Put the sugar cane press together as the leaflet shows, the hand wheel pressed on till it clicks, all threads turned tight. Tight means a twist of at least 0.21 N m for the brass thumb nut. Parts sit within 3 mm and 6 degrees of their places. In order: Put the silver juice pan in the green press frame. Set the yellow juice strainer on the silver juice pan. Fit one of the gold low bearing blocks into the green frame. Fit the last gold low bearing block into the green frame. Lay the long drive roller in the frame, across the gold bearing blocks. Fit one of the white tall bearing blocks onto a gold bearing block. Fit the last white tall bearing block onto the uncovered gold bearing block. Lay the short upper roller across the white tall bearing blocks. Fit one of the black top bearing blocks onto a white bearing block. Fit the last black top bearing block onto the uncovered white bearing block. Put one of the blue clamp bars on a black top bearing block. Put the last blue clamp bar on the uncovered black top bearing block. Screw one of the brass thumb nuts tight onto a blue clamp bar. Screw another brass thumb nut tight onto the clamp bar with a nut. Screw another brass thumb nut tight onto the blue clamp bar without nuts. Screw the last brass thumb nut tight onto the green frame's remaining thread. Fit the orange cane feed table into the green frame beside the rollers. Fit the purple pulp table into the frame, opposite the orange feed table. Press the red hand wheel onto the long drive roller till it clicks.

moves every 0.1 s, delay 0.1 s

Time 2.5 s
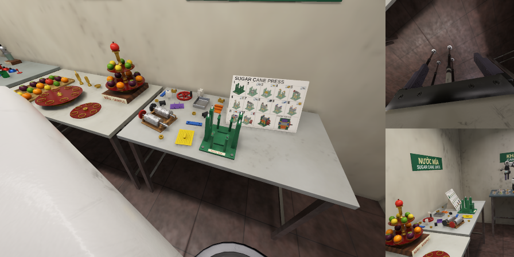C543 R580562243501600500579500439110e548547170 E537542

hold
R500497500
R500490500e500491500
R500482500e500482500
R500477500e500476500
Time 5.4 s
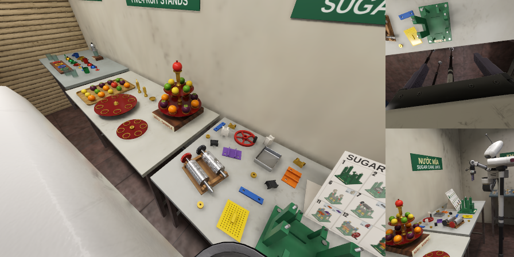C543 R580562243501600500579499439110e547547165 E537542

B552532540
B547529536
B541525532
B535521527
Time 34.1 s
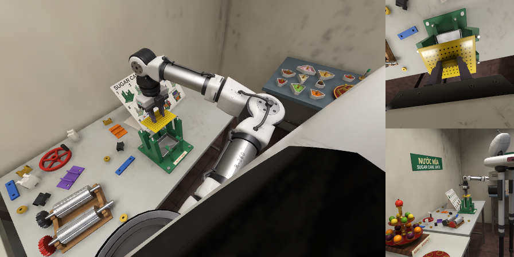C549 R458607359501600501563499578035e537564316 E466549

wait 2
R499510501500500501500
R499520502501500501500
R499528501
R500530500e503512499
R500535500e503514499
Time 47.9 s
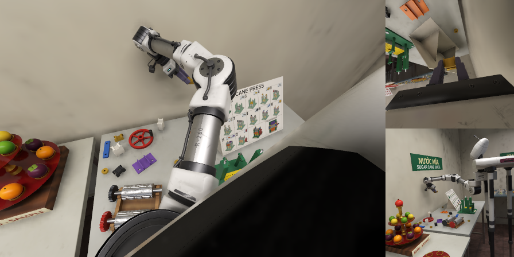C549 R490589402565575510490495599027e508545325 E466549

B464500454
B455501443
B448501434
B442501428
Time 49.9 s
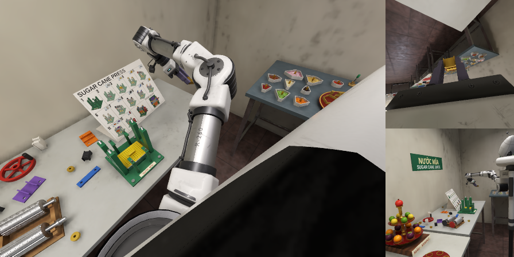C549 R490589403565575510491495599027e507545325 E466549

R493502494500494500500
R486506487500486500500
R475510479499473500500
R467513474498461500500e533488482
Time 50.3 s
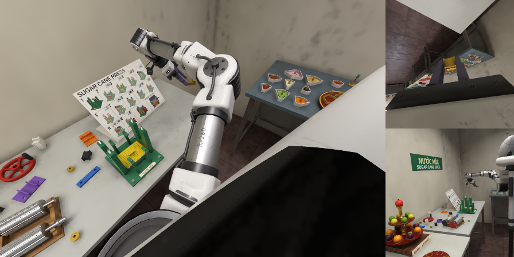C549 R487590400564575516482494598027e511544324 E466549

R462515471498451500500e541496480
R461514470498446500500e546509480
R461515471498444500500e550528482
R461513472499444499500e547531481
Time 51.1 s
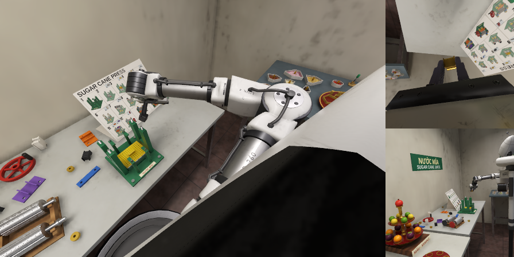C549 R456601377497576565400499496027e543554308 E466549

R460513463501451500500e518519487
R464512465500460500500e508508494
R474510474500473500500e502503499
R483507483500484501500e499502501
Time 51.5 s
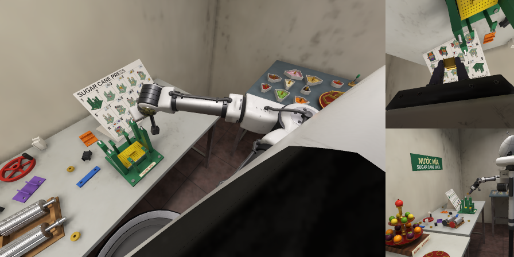C549 R440607362457576549425501434027e551561302 E466549

R491503492500492501500e500504501
R497501497
hold
hold
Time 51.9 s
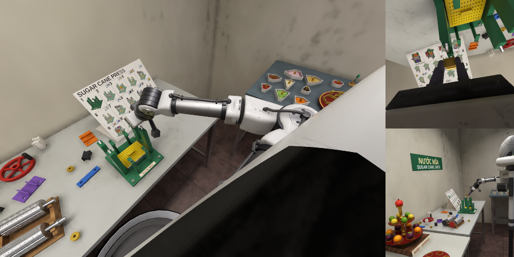C549 R436608357450576542436500423027e551561303 E466549

hold
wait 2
R500509499501500500500
R500517498502499501500
R500519498502499501500
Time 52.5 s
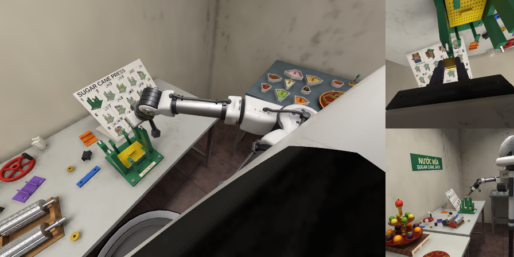C549 R436609357450575542436501423027e551562303 E466549

R501515500
R500518500
R500525499
R499539500
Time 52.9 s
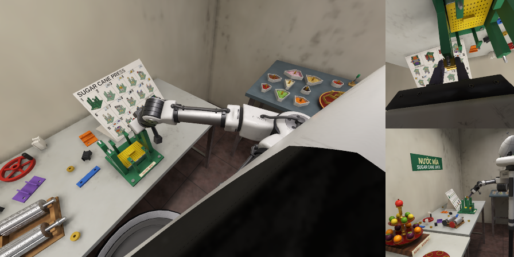C549 R436617357449574543437501422027e552567303 E466549

R499545500
R499545499
R499539499
R499529499
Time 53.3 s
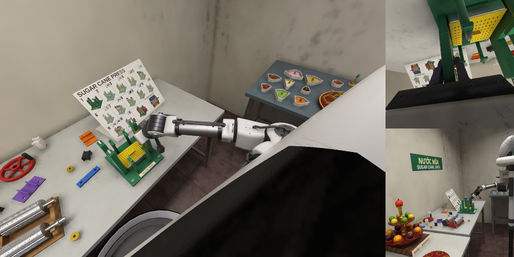C549 R436633357449574543437501423027e551579304 E466549

R499517499500499500500
R499507499
hold
hold
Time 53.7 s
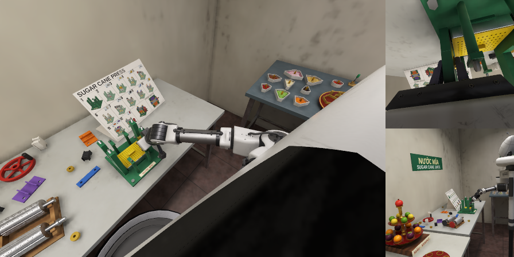C549 R436642357449574543437502422027e551584304 E466549

hold
hold
hold
hold
R499500499499500500510
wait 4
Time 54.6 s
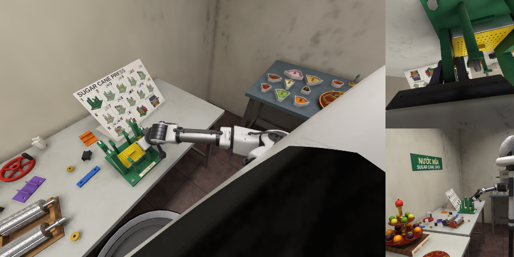C549 R436642357449574543437501422032e551584304 E466549

R498500498
hold
hold
R498487498
R498473498
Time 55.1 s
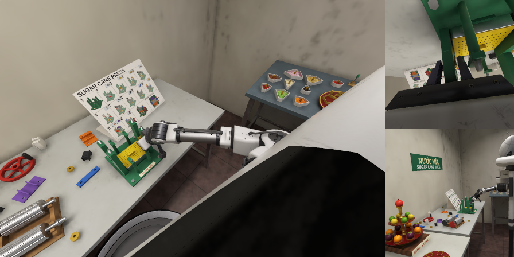C549 R436642357449574543437501422036e551584304 E466549

R499452499
R501441501
R501437501
R500441500
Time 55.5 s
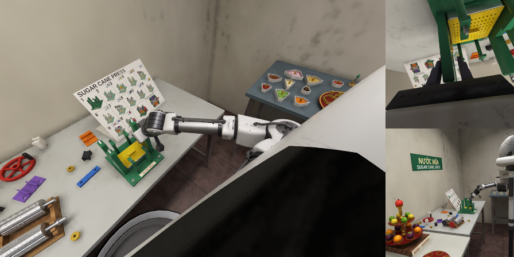C549 R436626357449574543437501422037e551572304 E466549

R499455500
R499470500
R500486500
R500495501
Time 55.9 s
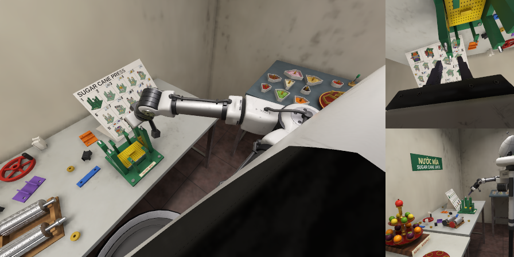C549 R435607357449575543437501422037e551560302 E466549

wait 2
R500500500
hold
B503500502
B511502506
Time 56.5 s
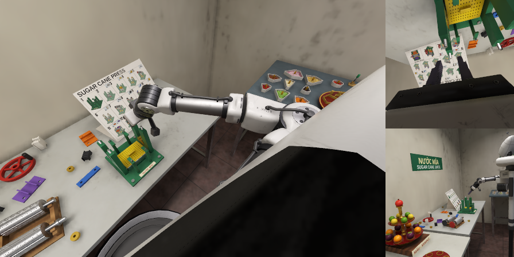C549 R435605357449575543437501422037e551560302 E466549

B523504513
B535507520
B546508526
B554510531
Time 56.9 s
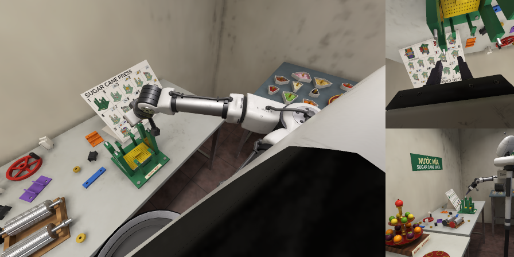C549 R435605357449574543437501422037e551560302 E466549

B561512534
B566513537
B568514539
B568514540
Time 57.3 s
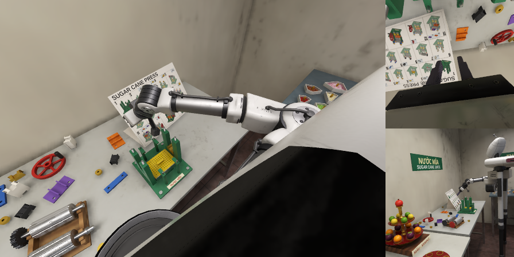C549 R435605357449575543437501422037e551560302 E466549

B565513538
B561512535
B554510531
B545509526
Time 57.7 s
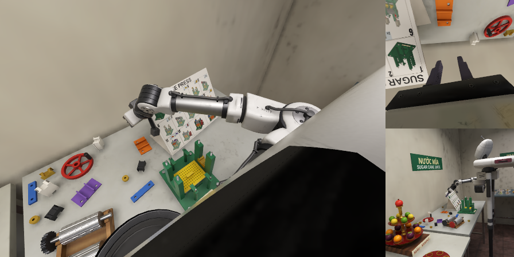C549 R435605357449575543437501422037e551559302 E466549

B535506520
B523504513
B511502506
hold
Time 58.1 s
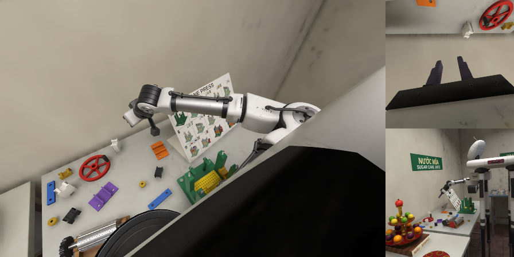C549 R436606357449575543437501422037e551559302 E466549

hold
hold
hold
hold
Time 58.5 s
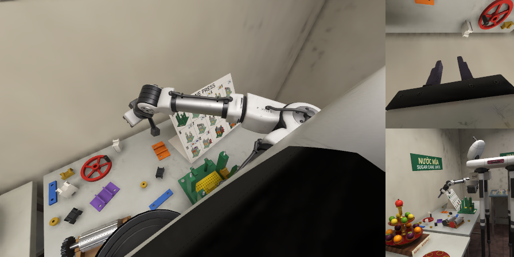C549 R435605357449575543437501422037e551560302 E466549

hold
R491504496499502500507
R480509493497506499500
R466515487495512498500
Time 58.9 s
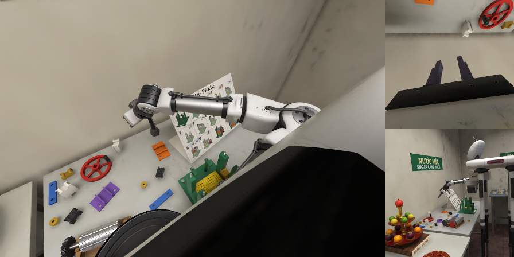C549 R434606356449575543436501423037e550560303 E466549

R456519483493517497500
R450522480491522496500
R449523480491526496500e418491544
R449523480492530496500
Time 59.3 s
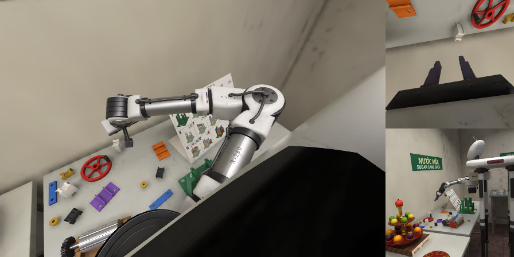C549 R418613350462581545421496439044e530558319 E466549

R449522480494533496500
R449522479496534496500
R450522479498535496500
R450522478500536497500e402515498
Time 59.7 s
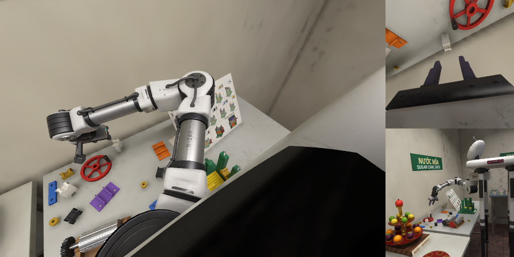C549 R397622343487587548402497479044e492557332 E466549

R450521479503535497500e404515487
R449521478506534497500
R449521478508532498500e412515467
R449520478509529498500e418513458
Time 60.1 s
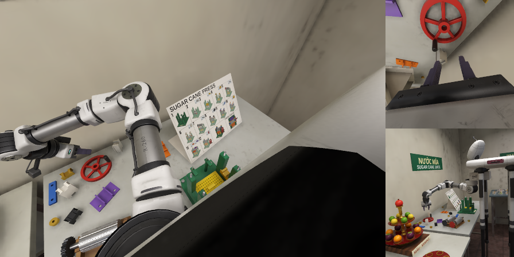C549 R377631334516586549404501529044e453564329 E466549

R449518479510526499500e422518450
R451518480510522499500e432527446
R455517483509517499500e442528444
R467513487506511499500
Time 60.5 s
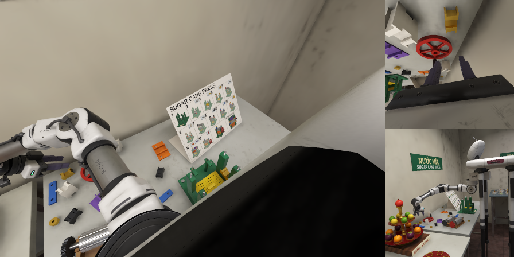C549 R356639326537579549422498562044e421572310 E466549

R478508491504506500500
R490504497
hold
hold
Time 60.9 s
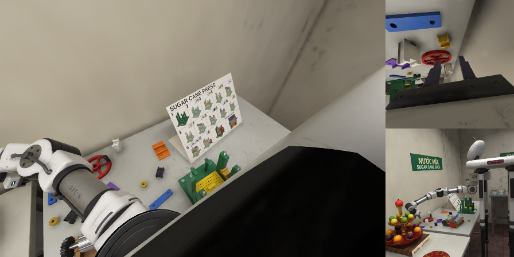C549 R346643322544575549430495571044e408579294 E466549

hold
hold
hold
hold
R500512498500500500494
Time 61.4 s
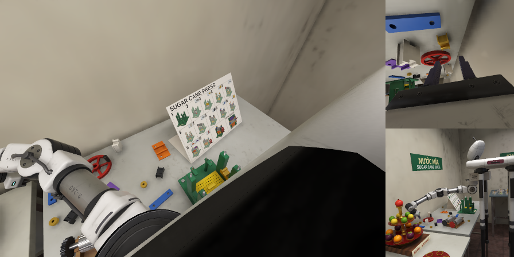C549 R346643322544575549429495571044e409579295 E466549

R500525496
R500534496
R499533498
R500526499
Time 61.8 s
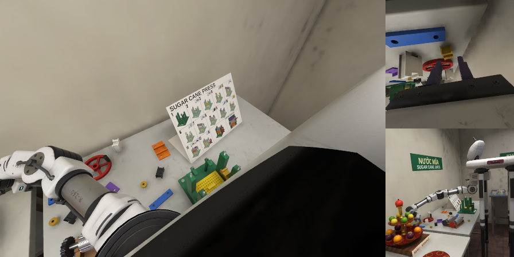C549 R346653321544575549430495571038e408584293 E466549

R500519500
R500510500
hold
hold
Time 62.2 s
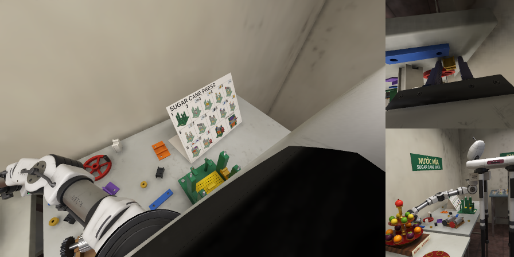C549 R346660321544575549430495571038e407590290 E466549

R500500500500500500462
hold
R500500500
hold
hold
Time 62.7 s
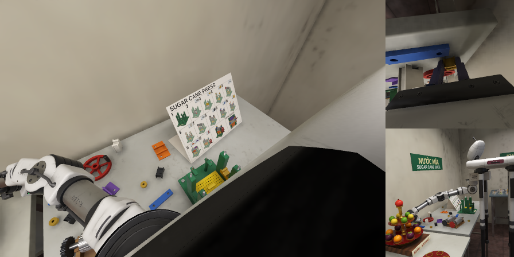C549 R346660321544575549430495571027e407590290 E466549

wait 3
R500490501e501490503
R500477501
R500459500
R500449499
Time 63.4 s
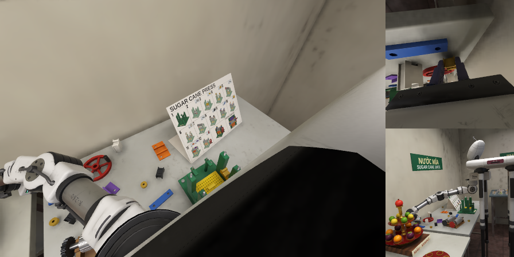C549 R346656321544575549429495571027e407587291 E466549

R500441500e505466512
R500440500e504459505
R500439501e504454500
R500440500e502455495
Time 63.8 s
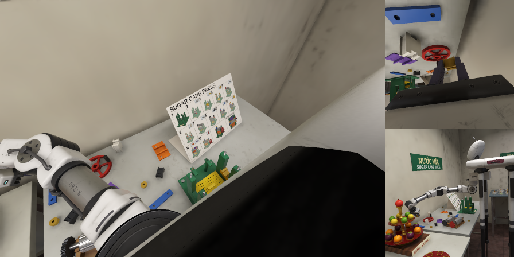C549 R346634321543575549429495570027e409573296 E466549

R500443500e504465496
R500448500e504473496
R500461500e502482496
R500475500500500500500e501486496
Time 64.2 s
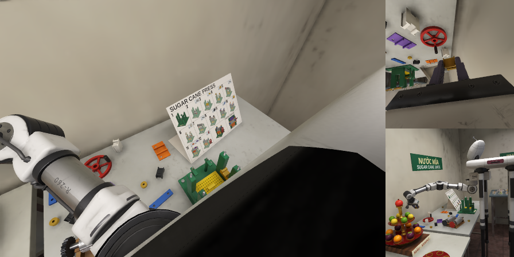C549 R346611321543575549429495570027e411558295 E466549

R500488500e500494498
hold
R500500500
hold
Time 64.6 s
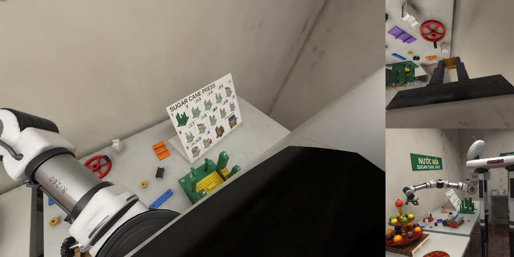C549 R346604321543575549429495570027e411554294 E466549

hold
B498498499
B496494498
B494490496
B491485494
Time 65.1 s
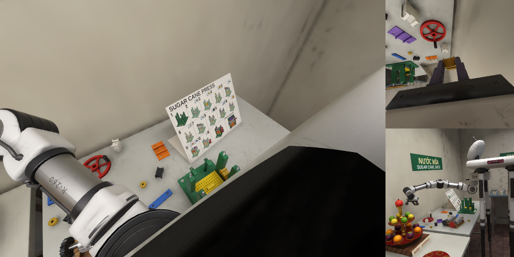C549 R346604321543575549429495570027e411554294 E466549

B488481492
B486477490
B484474489
B482471487
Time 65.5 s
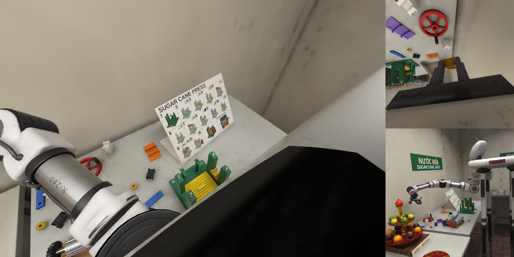C549 R346604321543575549429495570027e411554294 E466549

B480467486
B478464485
B476461484
B474460482
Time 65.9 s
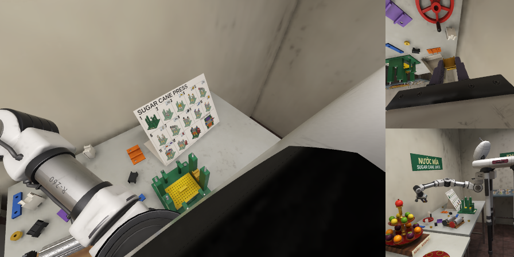C549 R346604321543575549429495570027e411554294 E466549

B473458481
B472456481
B472454481
B471454481
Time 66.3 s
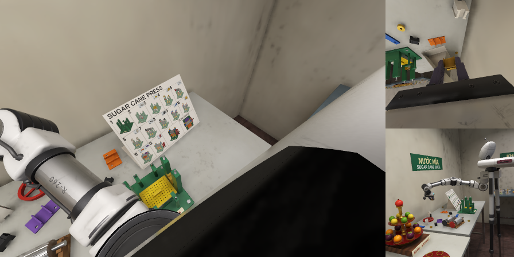C549 R346604321543575549429495570027e411554294 E466549

B471454480
B470454480
B471454480
B471454481
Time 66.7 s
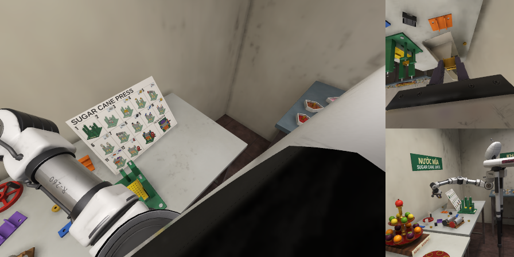C549 R346604321543575549429495570027e411554294 E466549

B473455481
B473457482
B475460483
B476462484
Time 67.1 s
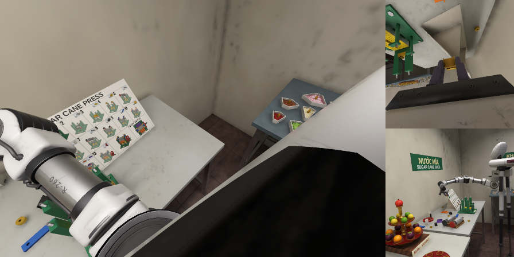C549 R346604321543575549429495570027e411554294 E466549

B478465485
B479467486
B482471487
B484474489
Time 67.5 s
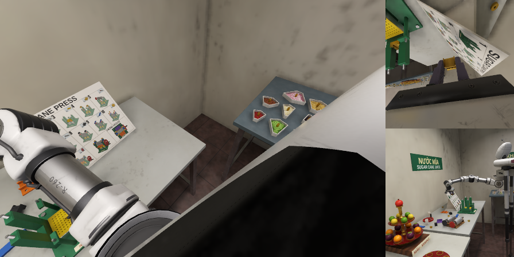C549 R346604321543575549429495570027e411554294 E466549

B487478490
B489481492
B491486494
B494490496
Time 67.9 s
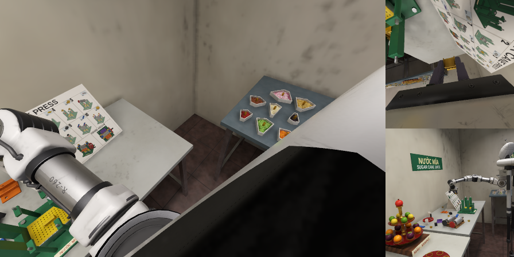C549 R346604321543575549429495570027e411554294 E466549

B497495498
hold
hold
hold
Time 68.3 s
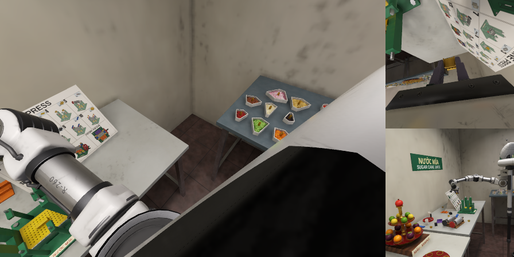C549 R346604321543575549429495570027e411554294 E466549

hold
hold
R501499491500496500500
R503499480500490500500
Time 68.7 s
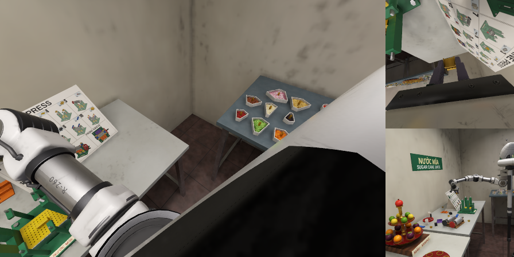C549 R346604321543575549429495570027e411554294 E466549

R505497466500478499500
R506496456499468499500e521473514
R506496447499458498500e524470513
R506497444499452498500e525471512
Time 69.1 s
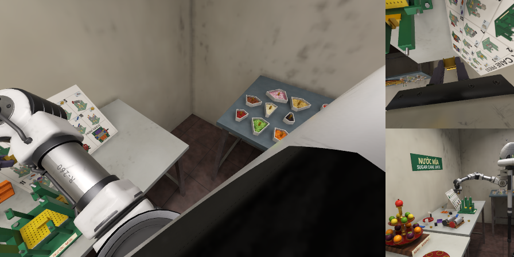C549 R348603306524575561409495541027e417547299 E466549

R505498443499448497500e523483515
R505498442499448497500e521496519
R505500440499449497500e516511522
R505503440500452498500e511521521
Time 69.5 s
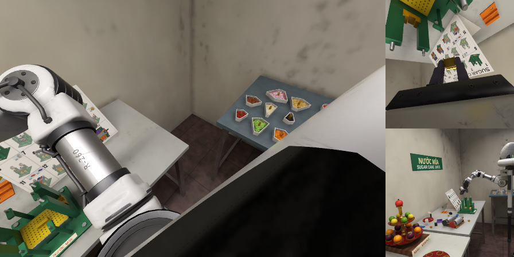C549 R350602283479575563404498471027e427540305 E466549

R505507444500460499500e503525515
R506511452500470499500
R504513465500481499500
R503511477500489500500
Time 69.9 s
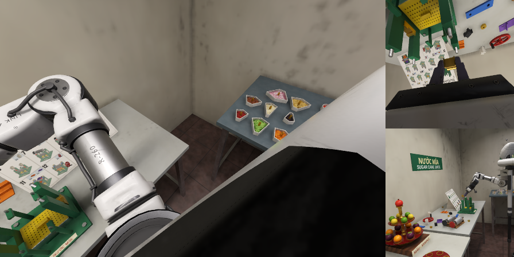C549 R352605261452575545432500427027e429548310 E466549

R502507490500495500500
R501502497
hold
hold
hold
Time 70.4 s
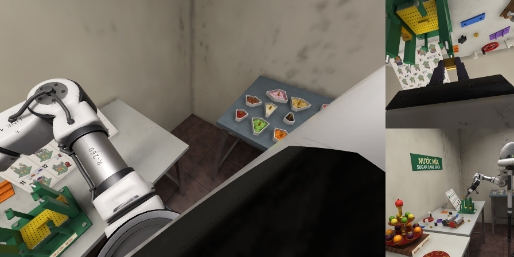C549 R353608257449576542437500423027e427549310 E466549

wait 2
R501508498500499502500
R502516496500499503500
R502519497
R501515498
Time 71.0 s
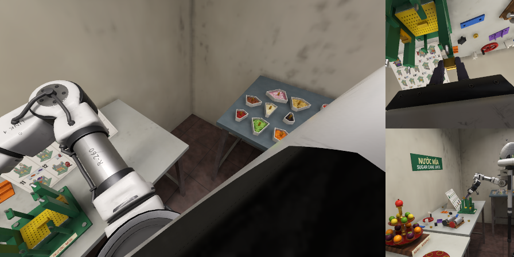C549 R353611257448575541437499422027e427551310 E466549

R501513499
R500514499
R500523500
R499532500e494514499
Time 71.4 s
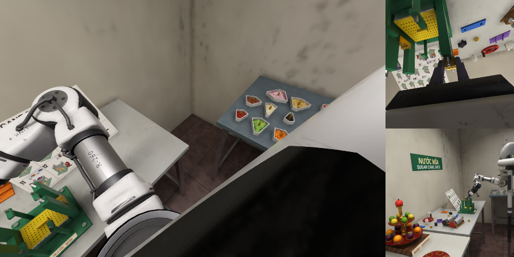C549 R353617256447574541437499422027e425555310 E466549

R500540499
R500541499
R499538499
R499531499
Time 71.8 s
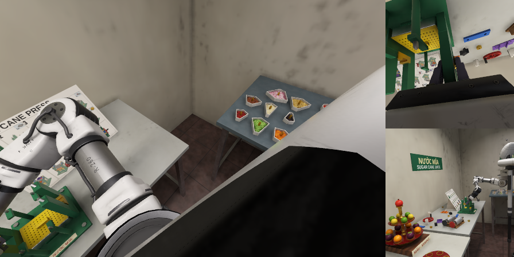C549 R353632256447574541437499422027e422562309 E466549

R499521499500499501500
R499513499
hold
R499501499
